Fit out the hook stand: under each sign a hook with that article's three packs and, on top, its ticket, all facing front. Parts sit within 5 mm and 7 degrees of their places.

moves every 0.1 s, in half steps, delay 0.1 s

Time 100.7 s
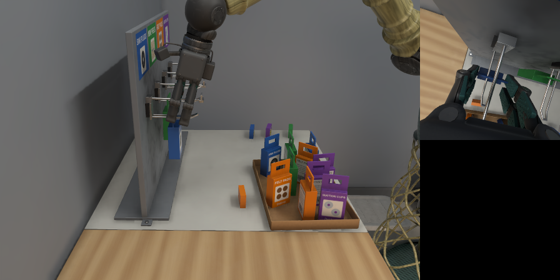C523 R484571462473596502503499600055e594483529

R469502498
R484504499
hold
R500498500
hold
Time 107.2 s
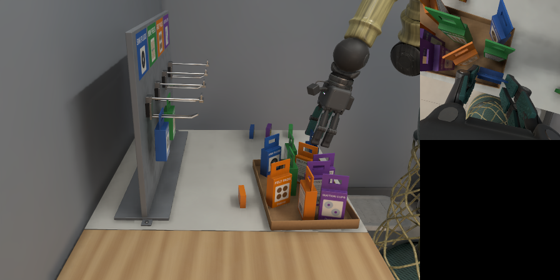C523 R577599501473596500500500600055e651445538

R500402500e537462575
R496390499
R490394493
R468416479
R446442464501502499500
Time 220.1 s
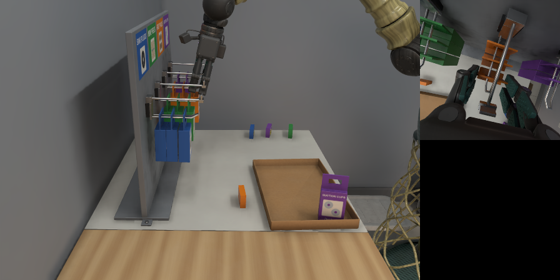C523 R493572527474597501500499600055e591466595

R500500500
hold
hold
R501498499500500500507
hold
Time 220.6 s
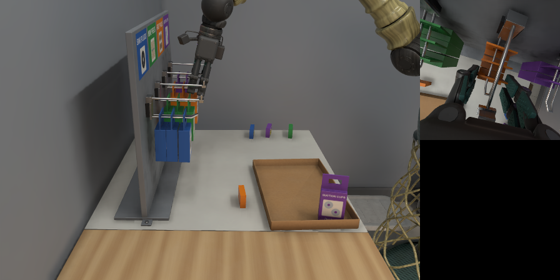C523 R493572527474597501500499600055e591466595

hold
hold
hold
hold
hold
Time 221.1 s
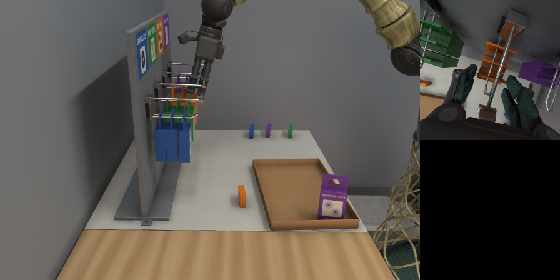C523 R493572526474597501500499600062e591466595

hold
R521494501
R547490499
R578480495499498501500e543464518
R602478490500494500500e555458526
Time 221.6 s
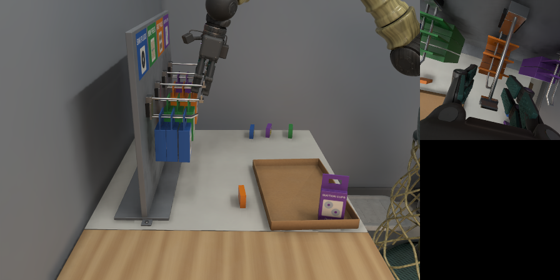C523 R497572527474597501500499600062e594463596

R605482483500478500500e549466532
R595490468501460499500e530482541
R572500455500440497500e495510553
R552508447500424497500e464536560
R539512443500418497500e446552559
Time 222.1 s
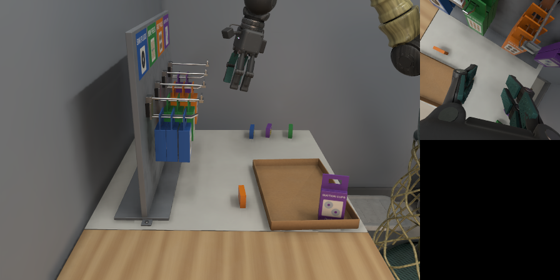C523 R524568518475596491464499593062e602459609

R533514441499416499500e437562551
R534514439499416499500e435568541
R533512441499416499500e436572528
R533512441499416499500e437572515
R534512442499416499500e438570503
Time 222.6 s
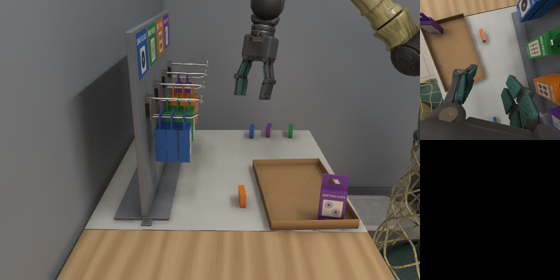C523 R533571502488597477408498540062e585476617

R536512440499416499500e442566490
R536512440499416499500
R536514440499416499500
R534512442499416499500
R534512442500418497500e459550444
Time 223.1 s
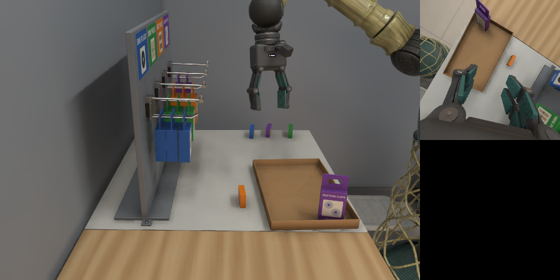C523 R543575486509597476408499462062e572491609

R534512442500418497500e462548435
R534514442499416499500e470540429
R536512443499416499500e477534422
R536512443500416500500e481534417
R536512443500416500500
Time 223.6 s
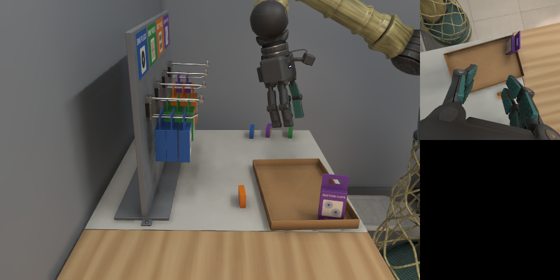C523 R552578470524597490463500407062e564502588

R536512443499418499500
R533510443499418499500
R533510443499418501500e502526412
R533512443499418501500e506524413
R533514443500416500500e511522415
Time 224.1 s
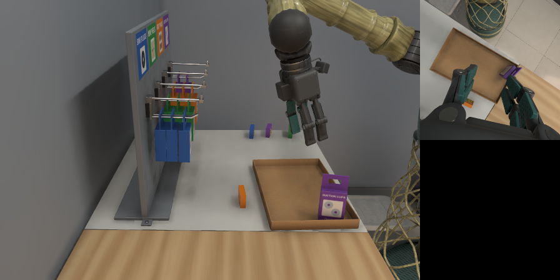C523 R561581454524597510541500409062e563509564

R535512445500418500500e515520416
R533512446500422500500e518518424
R529510451500428500500e518514433
R524510459500438500500e516512447
R518512468499454501500
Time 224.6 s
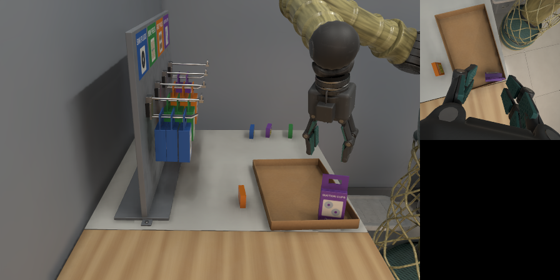C523 R569585440511596524592500460062e567513544

R512520481499472501500
R504522493500488500500
R501516499
hold
hold
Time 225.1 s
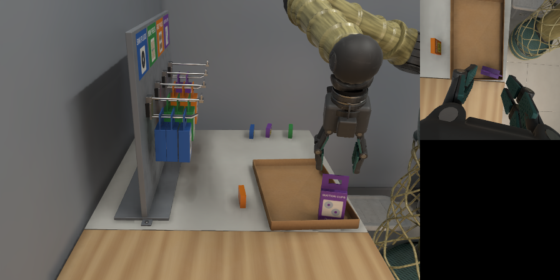C523 R571589436506596526597500477062e568515540

hold
hold
hold
hold
R503512503
R506524505497498500500
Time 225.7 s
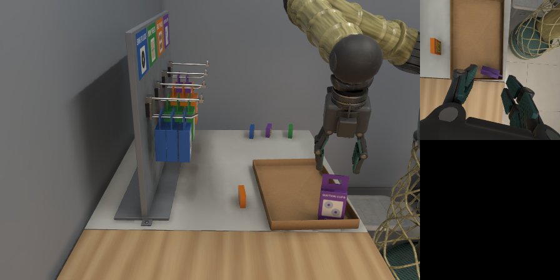C523 R571590436506597525597500477062e568515540

R506532505
R504534504
R503536503e490524499
R501536501
R500532500
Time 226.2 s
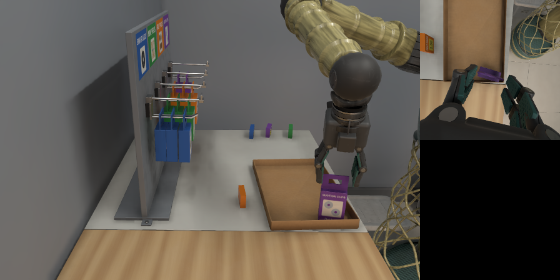C523 R572599437506597524598500478062e566520541

R501524499
R501514499
hold
hold
R501500501500500500491
